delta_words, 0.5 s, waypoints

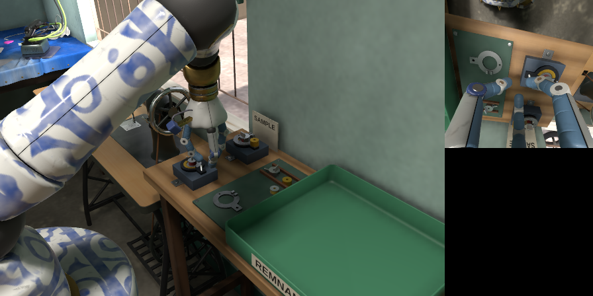R -56 508 784, 0 100 0, -31 0 95, 29, tips 0 -22 147, 19 11 146, -20 11 147. Base. Camera 588, -3 53 85, 100 5 0

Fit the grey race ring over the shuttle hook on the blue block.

R right 52 down 27 near 49 cw 10 open 1t500500500i500500500m500500500 B500500500
